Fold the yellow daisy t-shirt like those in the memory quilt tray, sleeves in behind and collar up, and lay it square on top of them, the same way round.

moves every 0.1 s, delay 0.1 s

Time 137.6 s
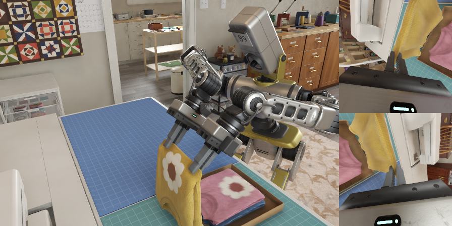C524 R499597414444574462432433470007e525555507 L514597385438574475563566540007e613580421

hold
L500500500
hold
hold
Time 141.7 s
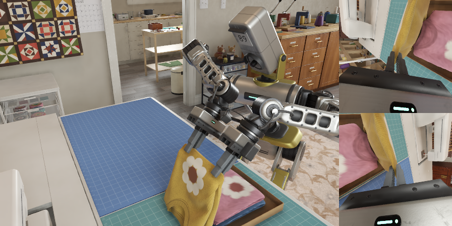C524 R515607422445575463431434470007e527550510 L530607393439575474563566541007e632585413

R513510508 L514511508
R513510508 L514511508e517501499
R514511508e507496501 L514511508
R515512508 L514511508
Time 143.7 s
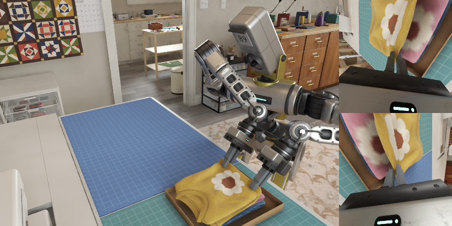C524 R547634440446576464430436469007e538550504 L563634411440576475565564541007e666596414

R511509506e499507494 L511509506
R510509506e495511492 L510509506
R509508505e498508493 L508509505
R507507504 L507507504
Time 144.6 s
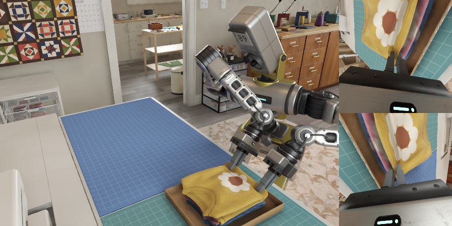C524 R553639443446576463430435469007e539554500 L568639414439576475564565541008e673598416

R501502501 L502503501
R502501502 L502502502
R502500503 L502501502
R502500503 L502501503
R502500503 L502501503
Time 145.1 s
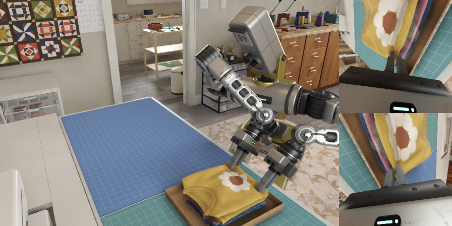C524 R554639443446576463430435469007e539554500 L569639414440576475564565541008e673598416

R501500502501500499507 L502501502501500499506
R499499501 L500500501
R498498499500500500507 L498498499500500500507
R497497499 L497497498
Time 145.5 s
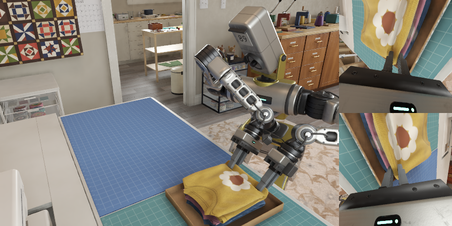C524 R554639444447576464430436468022e538554500 L569639415440576476565564541021e673598416

R497497499500500500507 L497497498500500500507
R497497498 L497497498
R497498498500500500507 L497497498500500500507
R497498499 L497497498
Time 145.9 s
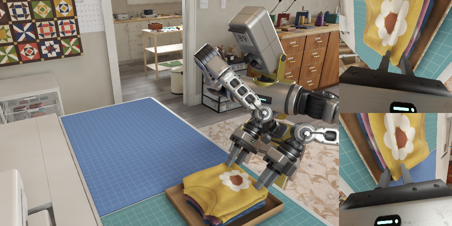C524 R552637443447576463430436468036e537553501 L568638414440576475565564541035e672598416

R498497499 L498497499
R500497500 L500498500
R502497501 L503497501
R505495503 L505495503
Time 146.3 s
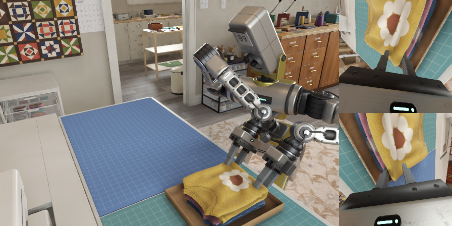C524 R552636443447576463430436468035e537553502 L568636414440576475565564541035e672598416

R507493504 L507494505
R509492505 L509492505
R509491506 L509490505
R510490505 L509490506
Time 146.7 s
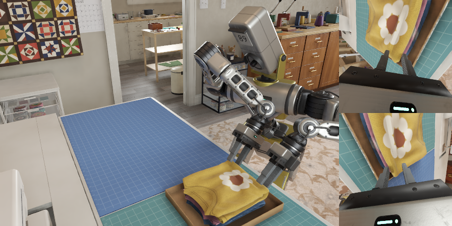C524 R555633445447576463430436468035e538551503 L571633416440576475565564541035e675597417

R510491505 L510491505
R509492505 L509492505
R507493504 L507493505
R505495503 L506495503
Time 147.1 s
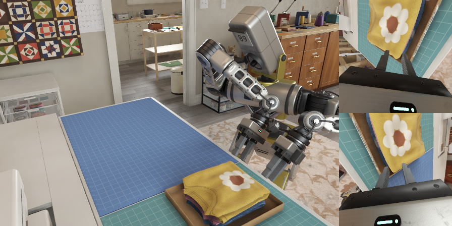C524 R559629447447576463430436469035e540549504 L575629418440576475565564541035e678596419

R504496503500500499503 L504496501500500499503
R502494503501500498500 L503494500501500498500
R499490504502500497504 L502490499502500497506
R498488505503500496500e490494511 L503488498503501496500
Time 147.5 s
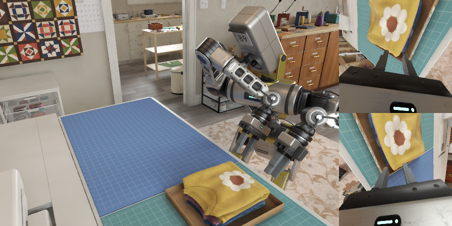C524 R561626449448578464429438468042e539548505 L577626418442578476566562542042e680595419

R498487506503499495505 L503487497503501495505
R498485507503499494500 L504485495503501494500e493488498
R496484508504500494505 L503483493503500494505e492488497
R494483508504500494500 L503482492504500494500
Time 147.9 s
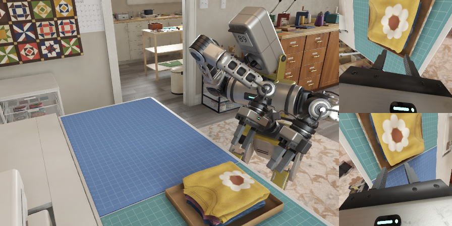C524 R560620452455583467424445465052e534546510 L579620417448583480571555544052e677591419

R493482508504499493506 L503483491504501493506
R491482510504499493500 L503482490504501493500
R490481510504499493505 L503482489504501493505
R489482510504499493500 L502482487504501493500
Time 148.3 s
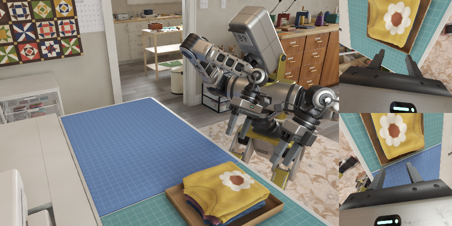C524 R557612456465589472419456461063e525545517 L580612412457589486577544546063e672588417

R487482510504500493506 L501482485504500493505
R486483511504500493500 L501482484504500492500
R485483511504500493504 L500483484503501493505
R484484510504499494500 L499484484503501494500
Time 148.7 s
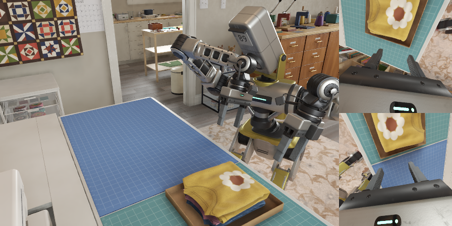C524 R551604461475594477415467458073e516547525 L580604406467594492582532547073e665583415

R485485509504499494504e488503516 L500486484503500494504
R485487509504500494500 L500487484503500494500
R485488508503500495503 L499488485503500494503e481488500
R486490507503500496500 L498490486502500495500e484488501
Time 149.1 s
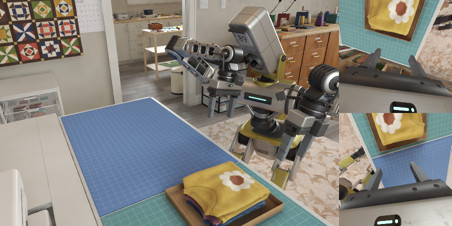C524 R544597465485597482413478455080e510548532 L580597399476597497585522548080e656579414

R489491506502500497500 L499491488502501497500
R494495504501500498500 L500495493501500498500
hold
hold
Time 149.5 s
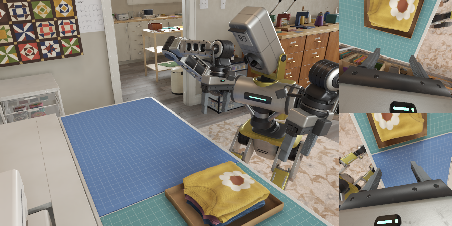C524 R540594467489598484412483455080e507550536 L579594395481598500586517548080e650575415

hold
hold
hold
hold
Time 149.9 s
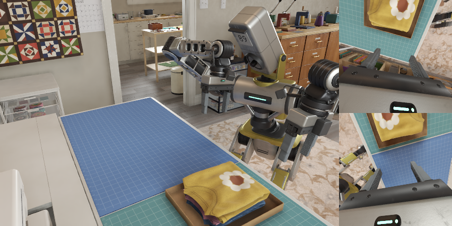C524 R540594467489598484412483455080e507550536 L579594395481598499586517548080e650575415

hold
hold
hold
hold
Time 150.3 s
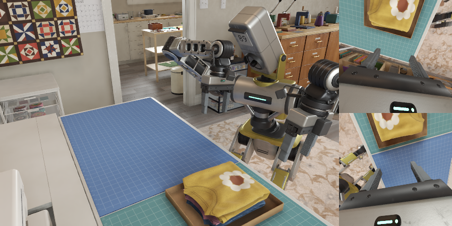C524 R540594467489598484412483455080e507550536 L579594395481598499586517548080e650575415

done
